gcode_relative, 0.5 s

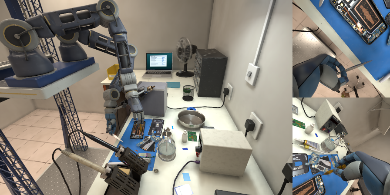R 644 -97 109, 3 -13 -99, 52 -85 13, 0, tips 17 34 103, 21 47 105, 5 44 105, -9 32 50. L 484 -117 23, 15 -94 -31, 10 -30 95, 0, tips 15 -31 90, 17 -43 92, 6 -37 58, -8 -34 51. Camera 813 -630 516, -21 87 -45, 98 20 -6

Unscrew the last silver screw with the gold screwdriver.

T1 G91 G1 X-0.7 Y0.0 Z-5.0 A-0.1 B0.1 C-2.8 S0.0
T2 G91 G1 X0.0 Y-0.1 Z0.0
